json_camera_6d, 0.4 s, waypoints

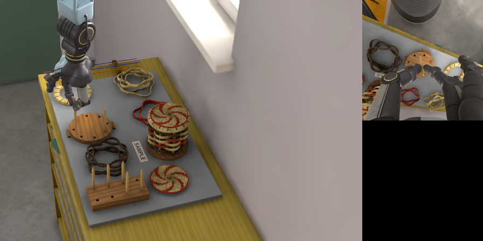R -330 -58 1804, -14 71 69, -62 -61 49, 1, tips 0 -14 175, 30 95 176, 0 10 178, -30 95 176. Base. Camera 1315, 7 -76 -65
{"arm": {"position": [-0.330, -0.058, 1.804], "rotation": [-0.769, 0.359, -0.529, -0.623, -0.607, 0.494], "gripper": 0.001, "thumb": [0.000, -0.014, 0.175], "index": [0.030, 0.095, 0.176], "middle": [0.000, 0.010, 0.178], "ring": [-0.030, 0.095, 0.176]}, "base": [0.000, 0.000, 0.000]}

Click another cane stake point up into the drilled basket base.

{"arm": {"position": [-0.341, -0.053, 1.831], "rotation": [-0.781, 0.356, -0.514, -0.609, -0.615, 0.500], "gripper": 0.000, "thumb": [0.000, 0.007, 0.165], "index": [0.030, 0.095, 0.176], "middle": [0.000, -0.021, 0.160], "ring": [-0.030, 0.095, 0.176]}, "base": [0.000, 0.000, 0.000]}
